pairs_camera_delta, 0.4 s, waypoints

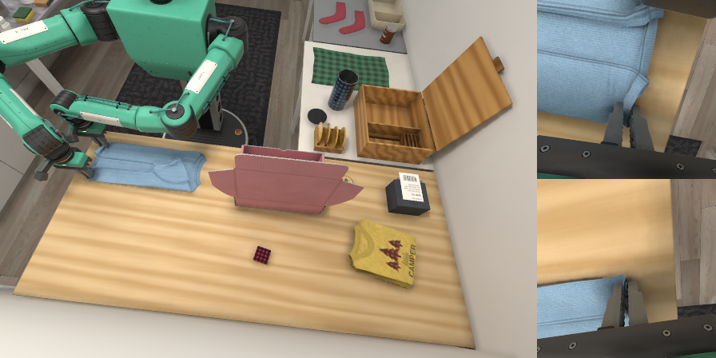R -672 -18 940, 2 47 88, -99 -8 7, 6. L -655 -137 1002, 1 51 86, -99 -9 6, 9. Base. Camera 888, 7 -46 -89

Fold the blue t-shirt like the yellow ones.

R: position x=+3 y=+2 z=+4 rotation rx=+0.5 ry=-0.4 rz=+0.0 grip=-1 | L: position x=+3 y=+2 z=+2 rotation rx=+0.4 ry=+0.4 rz=+0.1 grip=-5 | base forward=+0 left=-1 turn_left=+0.0
